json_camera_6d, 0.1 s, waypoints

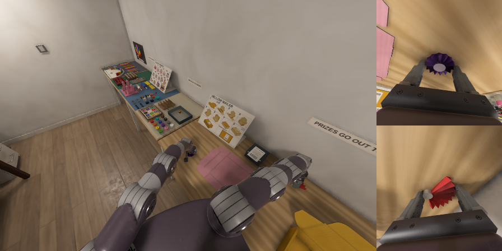R 699 359 831, 30 74 61, 32 -67 67, 79. L 17 205 987, 13 41 90, -93 -26 26, 67. Base. Camera 863, 0 -71 -71
{"right": {"position": [0.699, 0.359, 0.831], "rotation": [-0.900, 0.005, 0.435, 0.318, -0.674, 0.667], "gripper": 0.079}, "left": {"position": [0.017, 0.205, 0.987], "rotation": [-0.342, 0.872, -0.351, -0.930, -0.262, 0.256], "gripper": 0.067}, "base": [0.000, 0.000, 0.000]}

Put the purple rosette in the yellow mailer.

{"right": {"position": [0.699, 0.359, 0.831], "rotation": [-0.899, 0.005, 0.437, 0.320, -0.674, 0.666], "gripper": 0.076}, "left": {"position": [0.016, 0.205, 0.987], "rotation": [-0.342, 0.871, -0.353, -0.930, -0.260, 0.259], "gripper": 0.067}, "base": [0.000, 0.000, 0.000]}
